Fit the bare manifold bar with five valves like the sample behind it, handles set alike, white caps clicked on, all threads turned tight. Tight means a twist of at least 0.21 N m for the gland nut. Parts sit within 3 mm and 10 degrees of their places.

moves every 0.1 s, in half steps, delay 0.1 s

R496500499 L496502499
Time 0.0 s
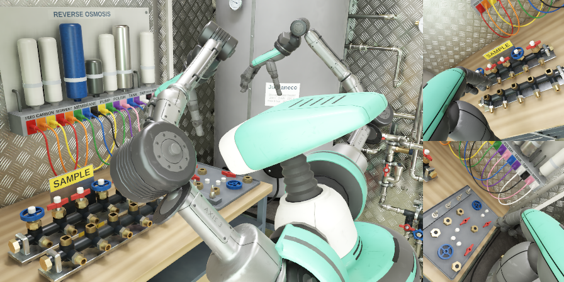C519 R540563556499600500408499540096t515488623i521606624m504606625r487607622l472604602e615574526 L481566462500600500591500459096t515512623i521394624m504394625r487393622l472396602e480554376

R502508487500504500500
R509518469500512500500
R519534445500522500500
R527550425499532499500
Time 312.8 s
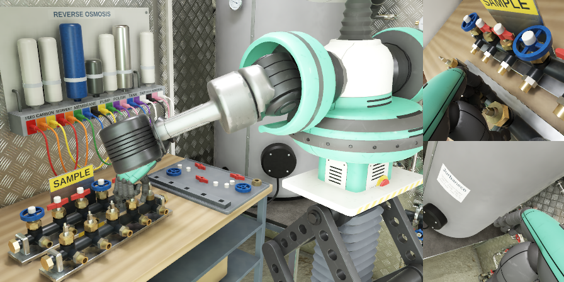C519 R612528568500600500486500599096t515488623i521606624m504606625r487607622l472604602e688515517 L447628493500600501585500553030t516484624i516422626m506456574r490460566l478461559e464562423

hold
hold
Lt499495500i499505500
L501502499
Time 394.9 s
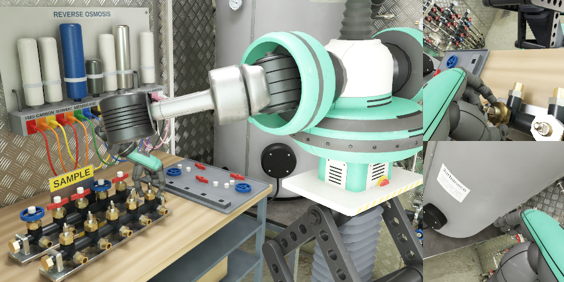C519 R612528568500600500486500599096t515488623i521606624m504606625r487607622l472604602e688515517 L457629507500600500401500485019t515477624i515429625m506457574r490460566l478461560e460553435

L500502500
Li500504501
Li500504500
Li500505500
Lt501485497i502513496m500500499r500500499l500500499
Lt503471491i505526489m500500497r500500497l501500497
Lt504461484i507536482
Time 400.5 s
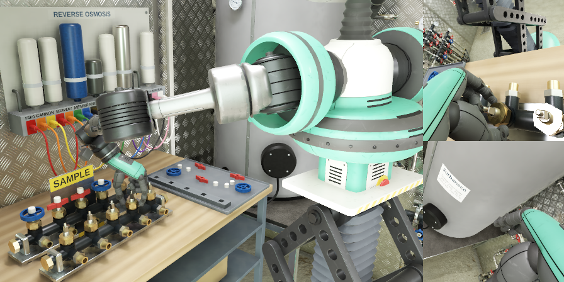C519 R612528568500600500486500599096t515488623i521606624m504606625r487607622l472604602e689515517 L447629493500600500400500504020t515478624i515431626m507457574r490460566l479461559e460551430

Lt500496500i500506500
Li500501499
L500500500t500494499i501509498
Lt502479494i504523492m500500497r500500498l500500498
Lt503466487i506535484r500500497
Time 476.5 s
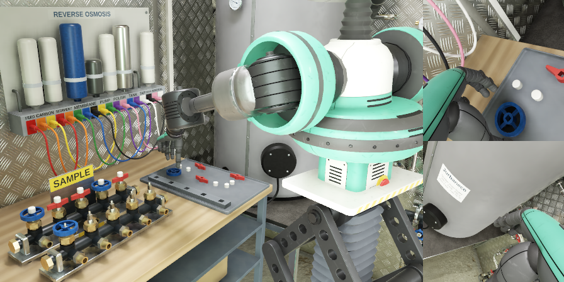C519 R612528568500600500486500599096t515488623i521606624m504606625r487607622l472604602e689515517 L467636586500600500542500409073t515497625i524410625m506410625r490460566l478461559e484561483

L500516500
L500532500500502500500
L501540499
L500536500
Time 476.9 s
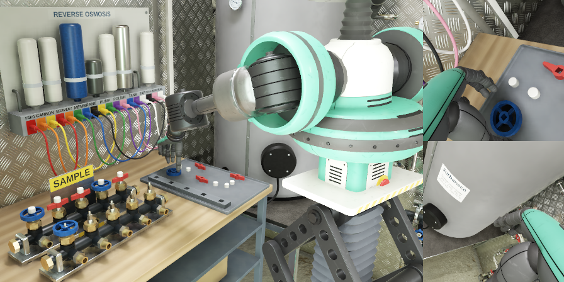C519 R612528568500600500486500599096t515488623i521606624m504606625r487607622l472604602e689515517 L467640586500600499541499409073t515497625i524410625m506410625r490460566l478461559e485562484

L500532500
L499526499
L499516499
hold
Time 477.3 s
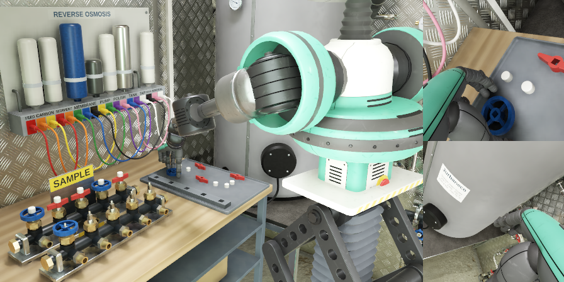C519 R612528568500600500486500599096t515488623i521606624m504606625r487607622l472604602e689515517 L467646586500600500541500409073t515497625i524410625m506410625r490460566l478461559e490565486

hold
L500502500500500500500
hold
hold
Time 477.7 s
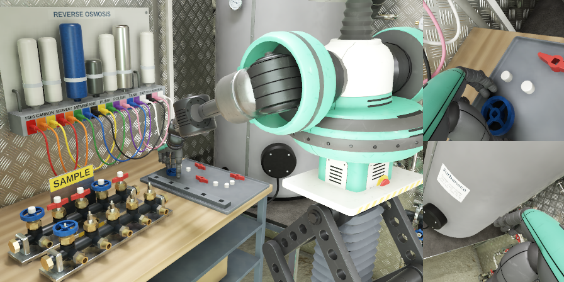C519 R612528568500600500486500599096t515488623i521606624m504606625r487607622l472604602e689515517 L467646586500600500541500409073t515497625i524410625m506410625r490460566l478461559e490566486

L500500500t500497500i500503500m500502500
L500498500t500491500i499505500m500505500r500500498l501500498
L500496500t500485500i499508500m500508499r500500497
Lt500486499i500508500m500508499r500500497l501500497
Lt500488499i500509500m500509500r500500497
Lt500490498i500509499m500510499r500500497l500500498
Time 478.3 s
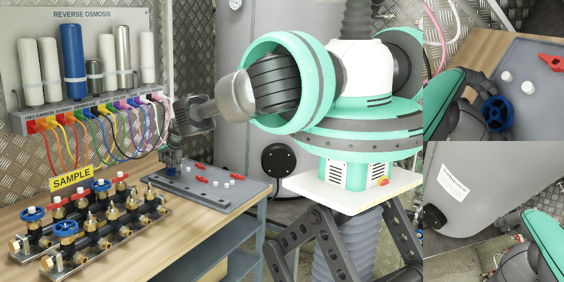C519 R612528568500600500486500599096t515488623i521606624m504606625r487607622l472604602e689515517 L467646587500600500541500409052t515484625i523418625m506417624r490460563l479461557e490566486

Lt500489498i500509499m500510499r500500497l500500498
Lt501487498m500509499r500500497l500500498
Lt501486498r500499497l500499498
Ll500499498
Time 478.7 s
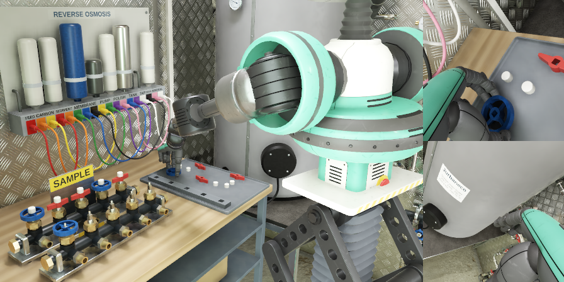C519 R612528568500600500486500599096t515488623i521606624m504606625r487607622l472604602e689515517 L467646586500600500541500409049t515485624i524422625m506421625r490460559l479460554e490566486

Ll500499498
L500496500r499499499
L499480496e476484490
L496460487
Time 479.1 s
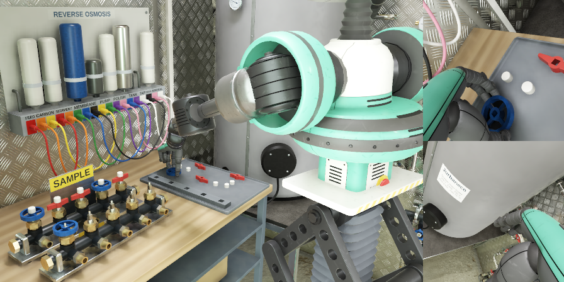C519 R612528568500600500486500599096t515488623i521606624m504606625r487607622l472604602e689515517 L468645587500600500541500409048t516485624i524422625m506421625r490459557l478459552e490566486

L488450456500496500500r500499499l500499499
L482448425500492500500
L474446397499490499500
L473444384500492497500
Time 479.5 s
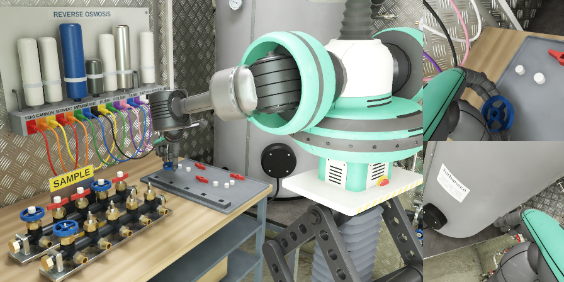C519 R612528568500600500486500599096t515488623i521606624m504606625r487607622l472604602e688515517 L465635576499600500544501410048t516485624i524422625m506421625r490458556l478458551e476560476

L471442380500492497500
L474444380499490499500e449460382
L473444381499490499500
L471444382499490499500
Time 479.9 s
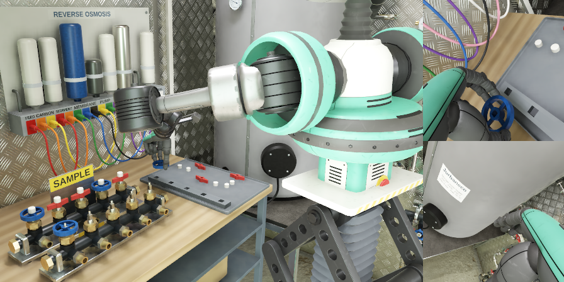C519 R612528568500600500486500599096t515488623i521606624m504606625r487607622l472604602e688515517 L459623553499600501550501413048t516485624i524422625m506421625r490458556l478458551e462553451

L470444381497490497500
L470444381497490497500
L468456377499490499500
L470472372497490500500
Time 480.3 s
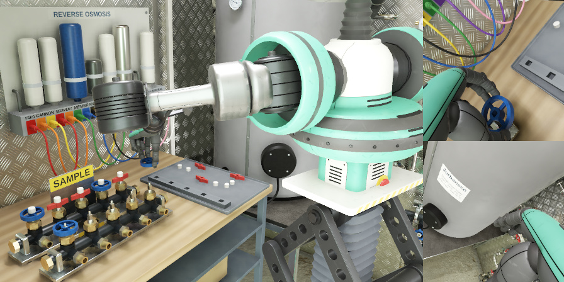C519 R612528568500600500486500599096t515488623i521606624m504606625r487607622l472604602e689515517 L453612529500600501556501417048t516485624i524422625m506421625r490458556l478458551e459546427

L468488371497490500500
L467498372499490499500
L470506381499490499500
L474510397499492499500
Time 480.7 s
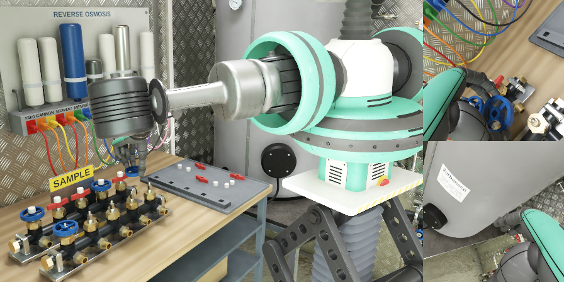C519 R612528568500600500486500599096t515488623i521606624m504606625r487607622l472604602e689515517 L447610503500600500561501421048t516485624i524422625m506421625r490458556l478458551e465540403

L484520432500494500500
L490528465
L497522489
Li498506500m500509498r500499500
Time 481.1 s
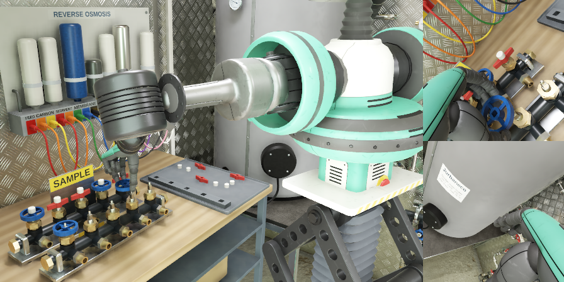C519 R612528568500600500486500599096t515488623i521606624m504606625r487607622l472604602e689515517 L444614490500600501564501423048t516485624i524422625m506421625r490458556l478458551e471536392

hold
hold
hold
hold
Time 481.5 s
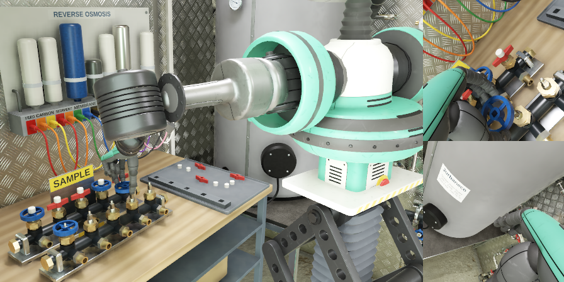C519 R612528568500600500486500599096t515488623i521606624m504606625r487607622l472604602e689515517 L444615490500600500564500423049t516485624i523422626m506421625r490457556l478458551e471537392

hold
L499498501
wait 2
L500500500
hold
L504502501
L511502509499504501500
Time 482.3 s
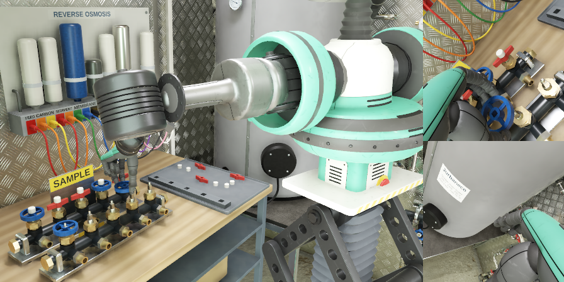C519 R612528568500600500486500599096t515488623i521606624m504606625r487607622l472604602e689515517 L444615490500600500564500423049t516485624i523422626m506421625r490457556l478458551e471537392

L517504511497508503500
L520504514499508504500
L515506510499506504500
L508512506
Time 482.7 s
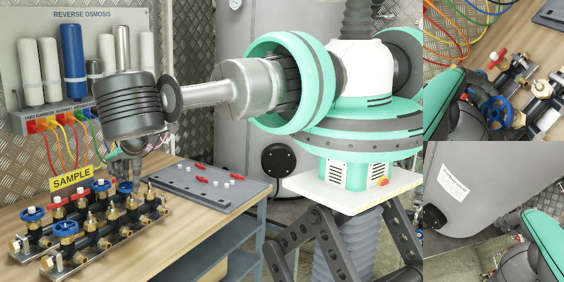C519 R612528568500600500486500599096t515488623i521606624m504606625r487607622l472604602e689515517 L447616492498600499561501421049t516485624i523422626m506421625r490457556l478458551e470537393

L501514501
L500514500
L500510500
L500508500
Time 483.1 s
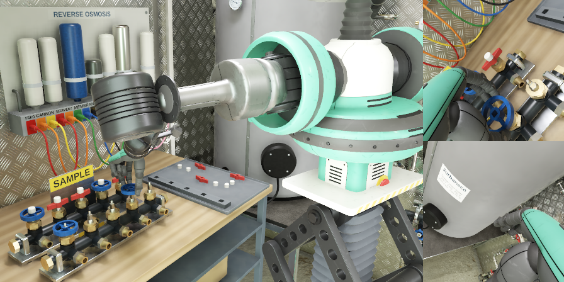C519 R612528568500600500486500599096t515488623i521606624m504606625r487607622l472604602e689515517 L448618493497600499560501420049t516485624i523422626m506421625r490457556l478458551e469538394

L500506500
L499506499
L499508499
hold
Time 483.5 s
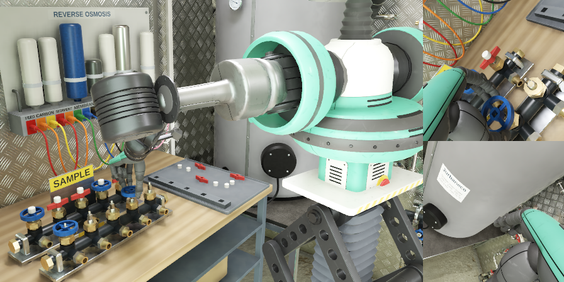C519 R612528568500600500486500599096t515488623i521606624m504606625r487607622l472604602e689515517 L448620493497600499560501420048t516485624i523422626m506421625r490457556l478458551e469538395

hold
hold
L500504500
L500510500
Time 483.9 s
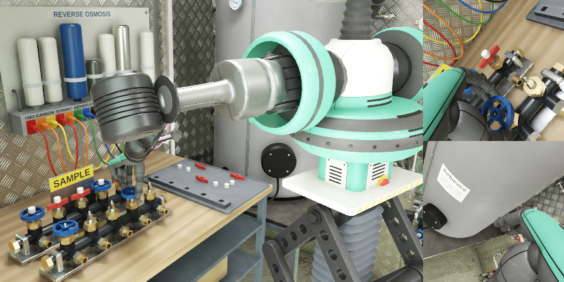C519 R612528568500600500486500599096t515488623i521606624m504606625r487607622l472604602e689515517 L448620493497600499560501420049t516485624i523422626m506421625r490457556l478458551e469538395

L500512500
L500512500
hold
Lt499487499m500508498
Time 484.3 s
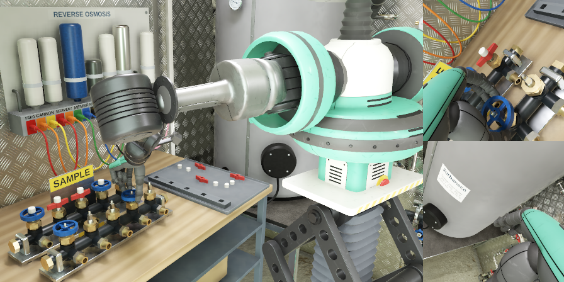C519 R612528568500600500486500599096t515488623i521606624m504606625r487607622l472604602e689515517 L447622493497600499560501420048t516485624i523422626m506422625r490457556l478458551e469539396

hold
Lt499485498
L500504500t500489499i500504500m500506499
Lt500496500i500501500m500502500
Lt500501500i500499500m500499500
L500502500t500501500i500498500m500499500
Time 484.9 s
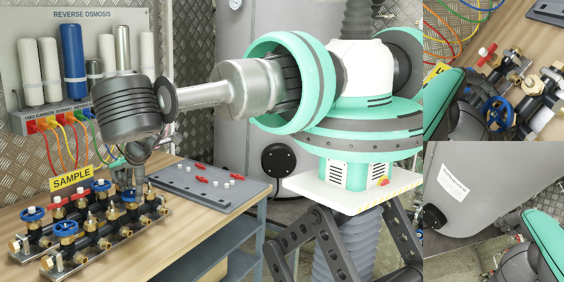C519 R612528568500600500486500599096t515488623i521606624m504606625r487607622l472604602e689515517 L447622493497600499560501420049t515486625i523422626m506421625r490457556l478458551e469539396

Lt500502500i500498500m500498500
Lt500502500i500497500m500498500
Lt500505500i500494500m500495500r500501501l500501501
Lt500507500i500492500m500493500r500500503
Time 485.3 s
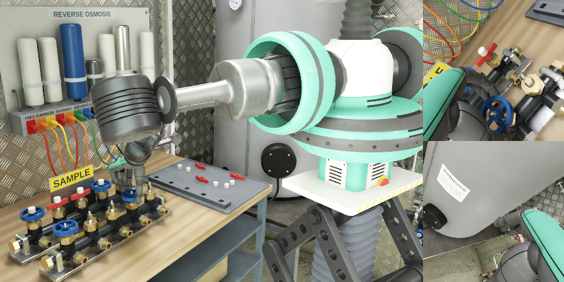C519 R612528568500600500486500599096t515488623i521606624m504606625r487607622l472604602e689515517 L447623493497600499560501420054t515488625i523420626m506419625r490457556l478458551e468539396

Lm500494500r500502506l501502505
Lr500501503l501501504
Lr500503504l501501506
Lr500502503
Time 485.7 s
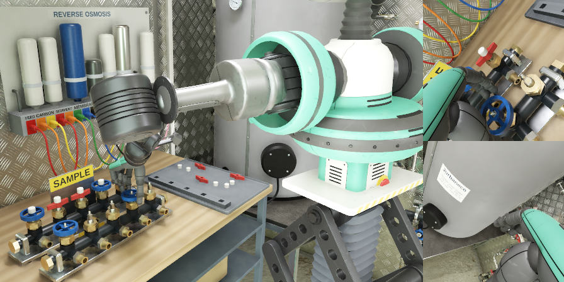C519 R612528568500600500486500599096t515488623i521606624m504606625r487607622l472604602e689515517 L447623493497600499560501420068t515495625i523412626m506412625r490459561l479460555e468539396

L501496501r500501503l500501503
L504480507500504500500r500500502
L511464520500510500500l500500501
L528456548499524499500r500499501
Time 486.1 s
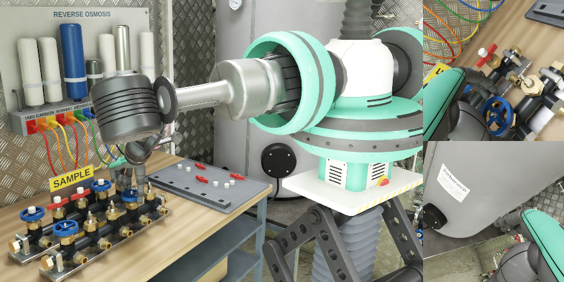C519 R612528568500600500486500599096t515488623i521606624m504606625r487607622l472604602e689515517 L448621494497600499559501420069t515495625i523412626m506412625r490461564l478461559e469539396

L545456577500540497500r500499501
L557464601500552497500
L564476611499558499500e464512583
L568498615499558499500
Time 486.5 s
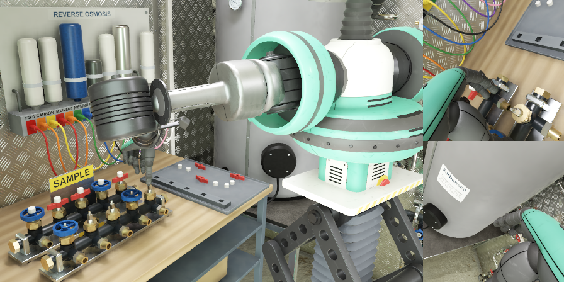C519 R612528568500600500486500599096t515488623i521606624m504606625r487607622l472604602e689515517 L456613507498600499538500407069t515495625i523412626m506412625r490460566l478461560e465541403

L566516615500558500500
L567536611500558497500
L564542611501558499500
L564544611501558499500
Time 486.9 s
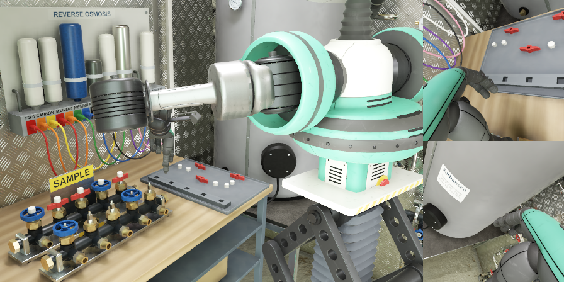C519 R612528568500600500486500599096t515488623i521606624m504606625r487607622l472604602e688515517 L469615531498600499497499400069t515495625i523412626m506412625r490460566l478461560e459545426

L566544612501558499500
L564544611501558499500
L563546609501556499500e553544633
L560544601501552499500
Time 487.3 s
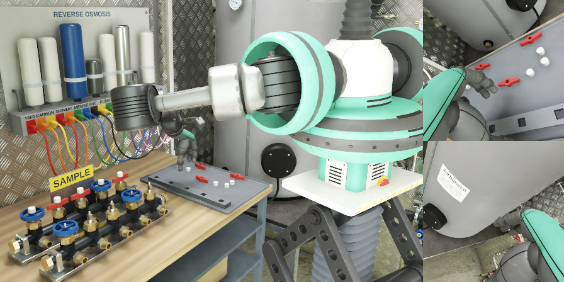C519 R612528568500600500486500599096t515488623i521606624m504606625r487607622l472604602e688515517 L483624553499600499458499409069t515495625i523412626m506412625r490460566l478461560e462553452

L552540587501544499500
L536542554501530499500
L517540526501514501500
L503528506501504501500
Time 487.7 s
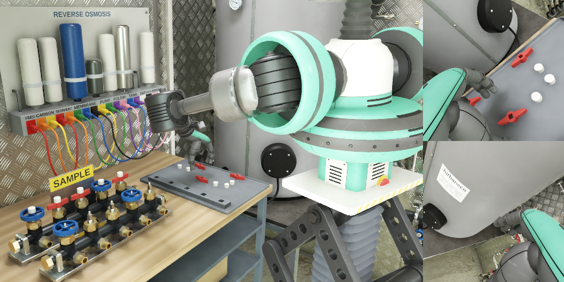C519 R612528568500600500486500599096t515488623i521606624m504606625r487607622l472604602e689515517 L493632571501600499432500427069t515495625i523412626m506412625r490460566l478461560e476561475

hold
hold
hold
L500504500t500498500i500501500m500503501
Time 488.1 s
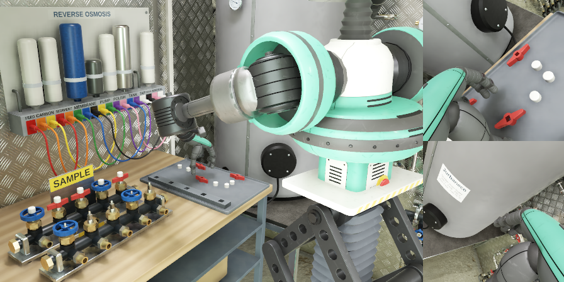C519 R612528568500600500486500599096t515488623i521606624m504606625r487607622l472604602e689515517 L494636572500600500431500428069t515495625i523412626m506412625r490460566l478461560e479563477

L500508500t500492500i500507500m500508501
L499516499t500489500i500510500m500512500
L499524499t500489500i500510500m500512500
L499532499t500490500i500511500m500506500
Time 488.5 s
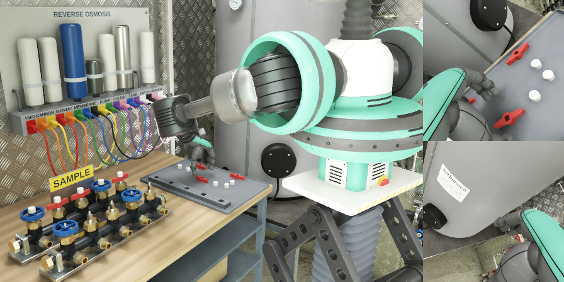C519 R612528568500600500486500599096t515488623i521606624m504606625r487607622l472604602e689515517 L494637572500600500431500428055t515489625i523418626m506420626r490460566l478461560e479564477

L500532500t500497500i500506500m500505500
L499530501t499497500i500504500
L500526500t500500499i500502499m500502499
L500516500t500494499i500504499m500503499r500500499l500500499
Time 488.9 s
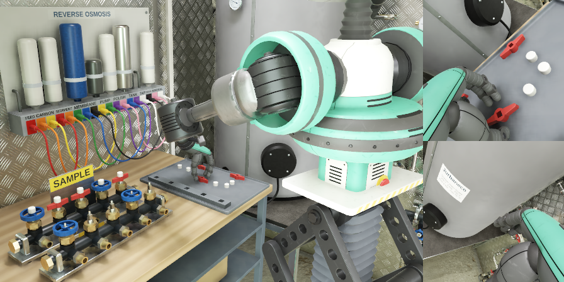C519 R612528568500600500486500599096t515488623i521606624m504606625r487607622l472604602e689515517 L493644571500600500431500428038t515481625i523428626m506428626r490460566l478461560e482567479

Lt500498500i501500500m501500500r500500501l501500500
Lt500497500i500501500m500501500r499500500
L500502497500502500500t500492499i500504499m500504499r500500498l500500498
Lt501489498i499505499m500505499r500500497l500500497
